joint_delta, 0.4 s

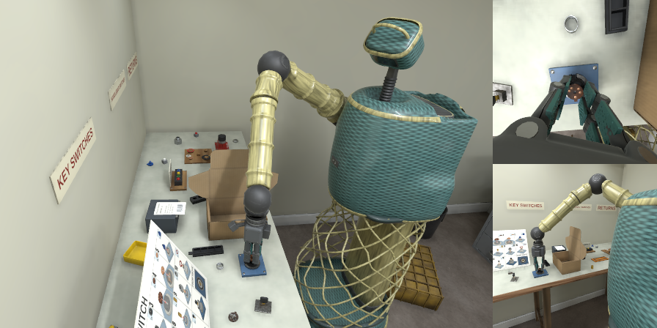R joints 124 -17 49 91 -45 -48 100, 603 306 55, 0 0 -100, -40 -92 0, 26. Torso joints 638. Base. Camera 807 1048 850, -19 -85 -50, -98 18 5

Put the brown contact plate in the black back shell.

R497497495500499506501497 B500500500
